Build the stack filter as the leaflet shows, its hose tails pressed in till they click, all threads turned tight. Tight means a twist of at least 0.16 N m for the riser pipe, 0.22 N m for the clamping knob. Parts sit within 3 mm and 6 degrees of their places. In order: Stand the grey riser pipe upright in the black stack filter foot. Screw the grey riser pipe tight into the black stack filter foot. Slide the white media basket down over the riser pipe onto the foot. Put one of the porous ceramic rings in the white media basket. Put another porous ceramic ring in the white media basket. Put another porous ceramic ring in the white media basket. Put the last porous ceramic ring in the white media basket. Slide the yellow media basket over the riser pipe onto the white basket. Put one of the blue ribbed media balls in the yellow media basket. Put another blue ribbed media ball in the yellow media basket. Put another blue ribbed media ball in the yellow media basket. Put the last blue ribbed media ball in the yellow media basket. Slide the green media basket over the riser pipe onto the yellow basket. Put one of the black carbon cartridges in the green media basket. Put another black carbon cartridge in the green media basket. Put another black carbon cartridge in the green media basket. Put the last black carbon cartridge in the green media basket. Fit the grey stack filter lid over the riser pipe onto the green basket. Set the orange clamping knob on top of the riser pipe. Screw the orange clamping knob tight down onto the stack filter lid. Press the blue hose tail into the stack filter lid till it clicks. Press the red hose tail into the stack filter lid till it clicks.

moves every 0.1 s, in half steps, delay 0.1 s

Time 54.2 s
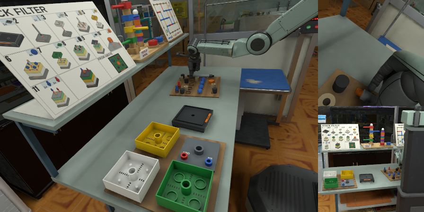C531 R545618545492600503532500595013t519534648i520579650m508552588r487548579e611554460

Rt500503500i500496500
Ri500496500
Rt500506500i500496500
Rt499500500i501496500
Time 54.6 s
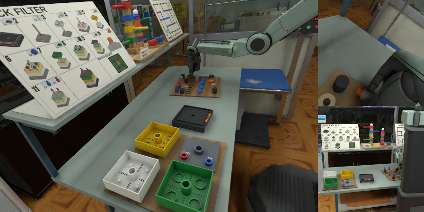C531 R545618545492600503532500595010t520535649i521576650m508552590r487548580e611554460

Rt500499500
Ri500498500
Rt500505499i500498499m500500499r500500499
Rt500506499i500498499m500500496r500500497
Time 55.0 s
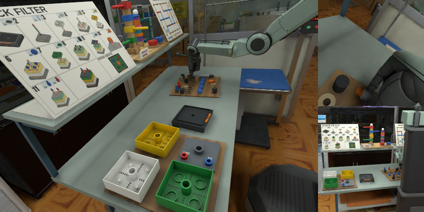C531 R545618545492600503532500595008t520535649i521573650m508552590r487548580e611554460

Rr500500496
Rm500500496
Rm500500496r500501497
hold
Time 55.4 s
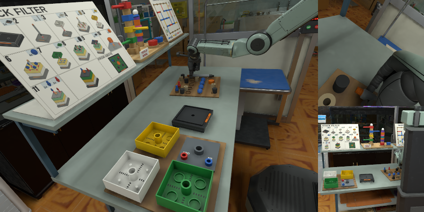C531 R545618545492600503532500595006t520538649i521573650m508553585r487548576e611554460

R502498500r500501498
R502488500
R502476500
R504468499
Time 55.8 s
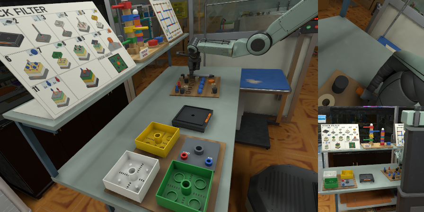C531 R545616545492600503532500595006t520538649i521573650m508553583r487549574e611555460

R504466499
R504472499
R502482500
R502492500
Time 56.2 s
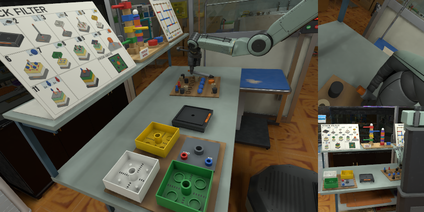C531 R546610545492600503532500595006t520538649i521573650m508553583r487549574e612556460

hold
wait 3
R498498498
hold
hold
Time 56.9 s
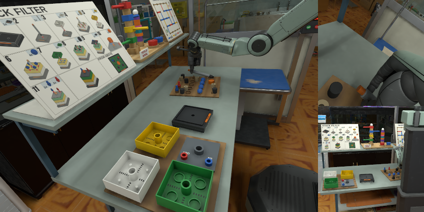C531 R546609545492600503532500595006t520538649i521573650m508553583r487549574e612556459

hold
R504482491500494498500
R511462483499488494500
R515450474498484492500t500503499
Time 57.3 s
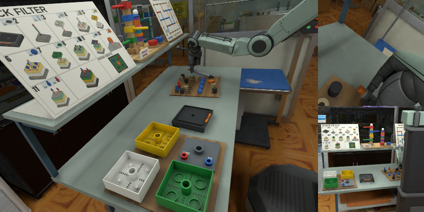C531 R546606544493600502529500596006t520538649i521573650m508553583r487549574e613556459

R518446470498480492500
R520454469498476492500
R519462472499474494500
R519472474499474494500
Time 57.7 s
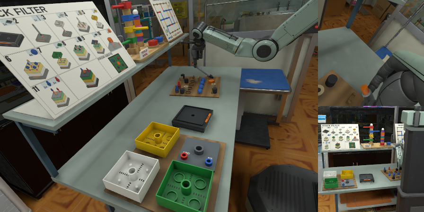C531 R550596537498600501513499599006t520538648i521573650m508553583r487549574e617561455

R519474474499474494500
R519472474499474494500
R519472474499476496500
R522466477499476496500
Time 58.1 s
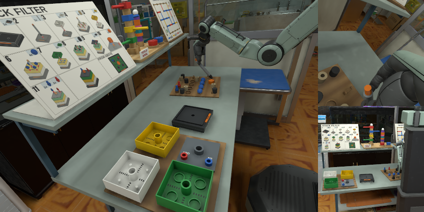C531 R555589531502600501491499600006t520538648i521573650m508553583r487549574e623567451

R523462481499474494500
R521458485501474494500
R521458485501476494500
R517458482501476494500
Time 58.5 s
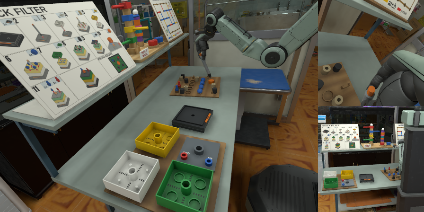C531 R559581527505600502474499597006t520538648i521573650m508553583r487549574e625568451

R508458478500478492500
R483466467504484489500
R457472458507490484500
R436480448508494480500
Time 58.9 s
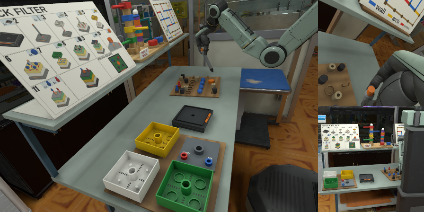C531 R559573521512599506461499592006t520538648i521573650m508553583r487549574e624568450

R428484446508496480500
R430486447508496480500
R438486456509498482500
R457490468506498489500
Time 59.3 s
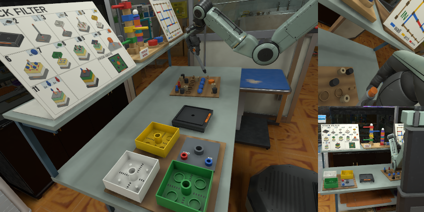C531 R544569510527596512458500591006t520538648i521573650m508553583r487549574e611562446

R473494479503498493500
R488496490
hold
hold
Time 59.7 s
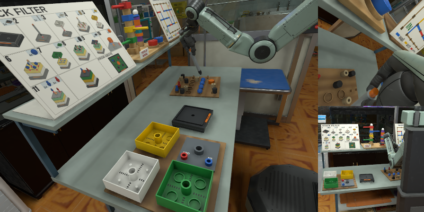C531 R539568507531594515457500590006t520538648i521573650m508553583r487549574e605558443

hold
hold
R499502486500494502500i500497499
R498502470499486504500t501504499
